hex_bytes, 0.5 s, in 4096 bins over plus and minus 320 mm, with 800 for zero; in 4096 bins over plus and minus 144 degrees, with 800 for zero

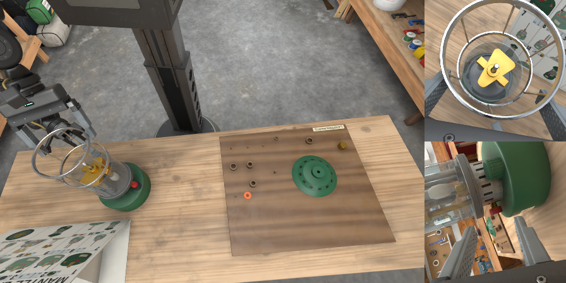R -445 614 281, 81 31 -50, -26 95 17, 46. L -368 408 215, 19 86 -47, -93 0 -38, 105. Base. Camera 735, -6 89 45, 100 6 0

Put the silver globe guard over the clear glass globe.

8008008008008008009547DB80084180080080022A800800800
